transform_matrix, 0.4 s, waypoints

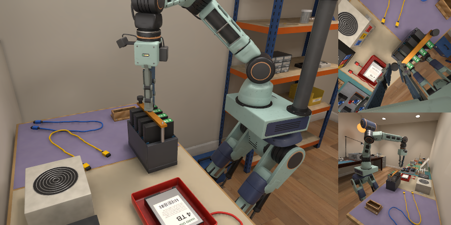R 518 136 260, 0 -2 -100, -43 -90 1, 23. Base. Camera 696 808 569, -30 -84 -44, -94 33 1
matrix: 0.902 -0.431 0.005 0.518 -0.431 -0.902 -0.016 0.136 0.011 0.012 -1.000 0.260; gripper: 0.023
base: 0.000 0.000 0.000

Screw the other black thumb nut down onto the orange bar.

matrix: 0.976 -0.217 -0.005 0.486 -0.217 -0.976 -0.018 0.139 -0.001 0.019 -1.000 0.242; gripper: 0.000
